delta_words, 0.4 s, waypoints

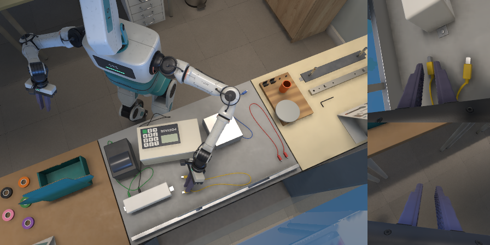R -747 1248 538, -26 90 -35, -95 -18 25, 24. L -2 1409 143, -30 82 -48, -25 42 87, 20. Base. Camera 1458, -1 94 34, 100 1 0

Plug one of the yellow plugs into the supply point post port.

R right 0 L down 19 near 3 tipaway 0 B500500500
